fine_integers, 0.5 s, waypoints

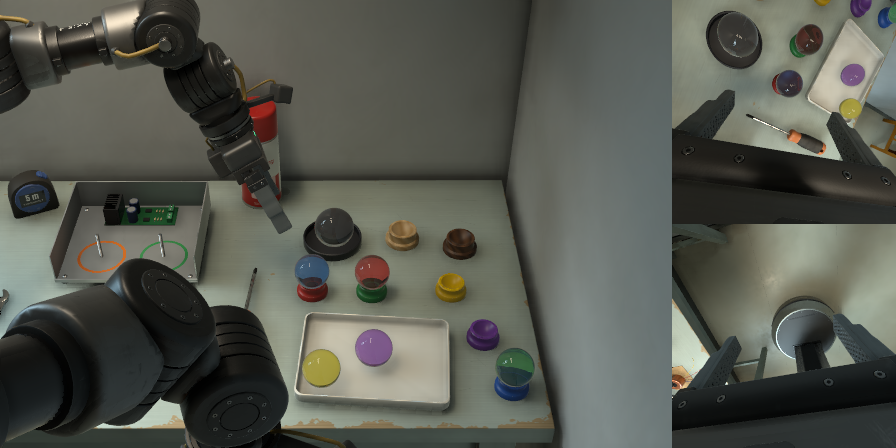R 494 62 254, 0 0 -100, 0 -100 0, 110. L 479 649 140, 43 -15 -89, 20 -94 26, 110. Camera 575 -362 954, -1 77 -64, 100 1 -1
49381,6234,25411,31409,8,41,11000,47879,64881,13998,28378,3740,6128,11000

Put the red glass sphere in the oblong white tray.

49363,6221,25383,31415,17,39,11000,55388,62665,13724,29674,1505,6459,11000
